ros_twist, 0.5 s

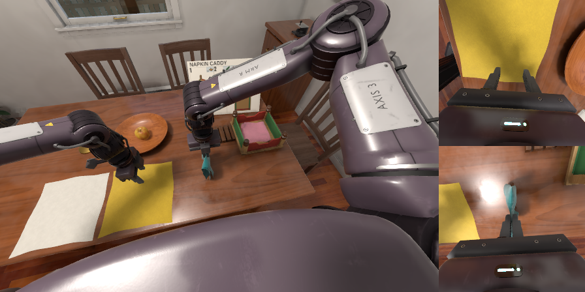R 438 -23 148, 0 0 -100, 0 -100 0, 3. L 420 248 111, 0 -1 -100, 100 0 0, 50. Base. Head -12 56. Camera 126 -13 667, 54 -12 -83, -21 -98 0

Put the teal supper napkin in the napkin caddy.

right_twist: {linear: {x: 0.134, y: -0.059, z: 0.000}, angular: {x: 0.00, y: -0.01, z: 0.00}}
right_gripper: {position: 0.000}
left_twist: {linear: {x: 0.000, y: 0.000, z: 0.000}, angular: {x: 0.00, y: 0.00, z: 0.00}}
left_gripper: {position: 0.050}
cmd_vel: {linear: {x: 0.000, y: 0.000}, angular: {z: 0.000}}
head: {pan: 0.00, tilt: 0.00}
